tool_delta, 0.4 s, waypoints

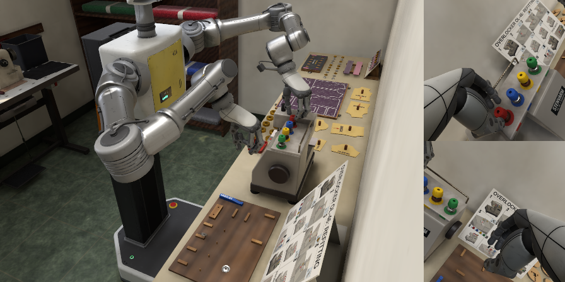R 77 602 868, 0 100 0, 90 0 -43, 25, tips 15 30 135, 26 71 136, 7 71 135, -11 43 71. L 264 619 1089, 0 100 1, -60 -1 80, 26, tips 15 -30 134, 26 -71 136, 7 -72 135, -11 -43 71. Base. Camera 894, -2 55 83, 100 4 0

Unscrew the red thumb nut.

R500500500500500500499i500500500m500500500r500500500 L500501506t500500500i499500500m500500500r500500500 B500500500
